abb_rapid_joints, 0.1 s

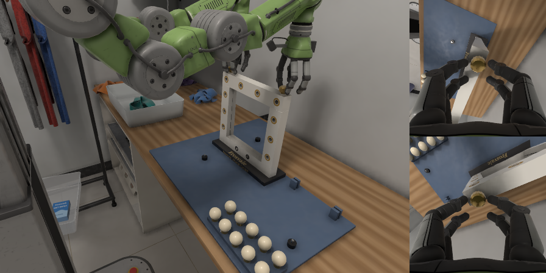R joints -6 43 50 19 122 145 61, 661 -136 1139, 1 0 -100, 38 92 0, 35, tips 19 -25 146, 18 25 147, -18 26 146, -18 -26 146. L joints -7 39 53 21 118 150 -36, 647 124 1136, 0 0 -100, 95 32 0, 35, tips 18 25 146, 18 -25 147, -18 -26 146, -18 26 147. Torso joints 802. Base. Camera 40 -646 1391, 46 74 -50, 86 -52 2
T_ROB_R: MoveAbsJ [-6.1,43.5,49.7,18.8,121.9,145.4,60.5], vmax, fine, tool0;
T_ROB_R: g_MoveTo 34.5;
T_ROB_R: Set_thumb [18.8,-25.1,146.5];
T_ROB_R: Set_index [18.4,25.4,146.6];
T_ROB_R: Set_middle [-18.4,26.0,146.4];
T_ROB_R: Set_ring [-18.4,-25.5,146.4];
T_ROB_L: MoveAbsJ [-7.5,39.4,52.9,21.4,118.1,150.0,-35.5], vmax, fine, tool0;
T_ROB_L: g_MoveTo 34.6;
T_ROB_L: Set_thumb [18.2,25.5,146.2];
T_ROB_L: Set_index [18.4,-25.1,146.9];
T_ROB_L: Set_middle [-18.4,-25.6,146.3];
T_ROB_L: Set_ring [-18.4,25.5,146.6];
Set_torso [802.0];
Set_base [0.0,0.0,0.0];

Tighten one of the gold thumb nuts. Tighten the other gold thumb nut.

T_ROB_R: MoveAbsJ [-7.0,44.2,51.8,14.4,124.7,141.9,34.6], vmax, fine, tool0;
T_ROB_R: Set_thumb [18.8,-25.6,146.9];
T_ROB_R: Set_index [18.4,25.3,146.7];
T_ROB_R: Set_middle [-18.4,25.6,146.5];
T_ROB_R: Set_ring [-18.4,-24.9,146.6];
T_ROB_L: MoveAbsJ [-7.0,41.4,48.5,24.7,116.9,151.3,-7.7], vmax, fine, tool0;
T_ROB_L: g_MoveTo 34.8;
T_ROB_L: Set_thumb [18.4,26.3,146.0];
T_ROB_L: Set_index [18.4,-25.0,146.9];
T_ROB_L: Set_middle [-18.4,-26.0,146.3];
T_ROB_L: Set_ring [-18.4,25.7,145.9];
Set_torso [800.7];
Set_base [0.1,0.1,0.0];
